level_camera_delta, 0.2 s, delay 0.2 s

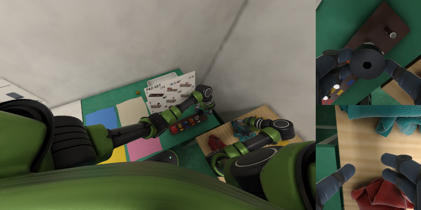R 569 733 197, 0 100 0, 51 0 -86, 34, tips 0 -26 145, 12 25 146, -12 25 146. L 328 735 330, 0 100 0, 88 0 -48, 37, tips 0 27 145, 12 -28 147, -12 -27 146. Base. Head 8 62. Camera 1660, 0 88 47, 100 0 0

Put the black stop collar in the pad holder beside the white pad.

R500500500500500500501t500500500i500501500m500500500 L547510509501508499485t500486496i500512497m500511497 B500500500
